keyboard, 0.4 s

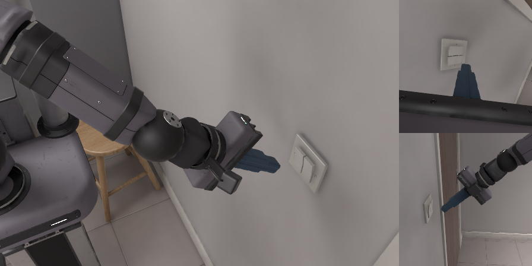R 132 576 445, 68 65 33, -59 76 -28, 0. Camera 1784, 0 74 67, 100 0 0

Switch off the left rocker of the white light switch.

> d32 r4 w15
